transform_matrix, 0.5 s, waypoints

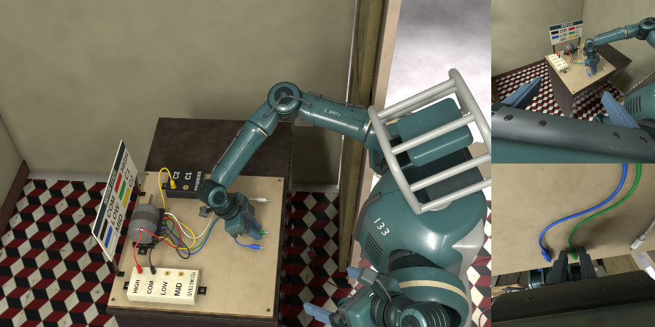R 412 -130 16, -51 -7 -86, 10 -99 2, 21. L 225 239 372, 67 -53 -52, -67 -74 -11, 110. Base. Camera 278 816 1398, 10 -65 -75, -99 -10 -5
right matrix: 0.855 0.104 -0.508 0.412 0.080 -0.994 -0.068 -0.130 -0.512 0.017 -0.859 0.016; gripper: 0.021
left matrix: 0.331 -0.666 0.669 0.225 -0.421 -0.738 -0.527 0.239 0.845 -0.107 -0.524 0.372; gripper: 0.110
base: 0.000 0.000 0.000

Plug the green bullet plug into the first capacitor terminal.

right matrix: 0.860 0.095 -0.502 0.411 0.071 -0.995 -0.067 -0.131 -0.506 0.022 -0.862 0.014; gripper: 0.000
left matrix: 0.331 -0.666 0.668 0.225 -0.421 -0.738 -0.527 0.239 0.845 -0.107 -0.524 0.372
base: -0.001 0.000 0.000
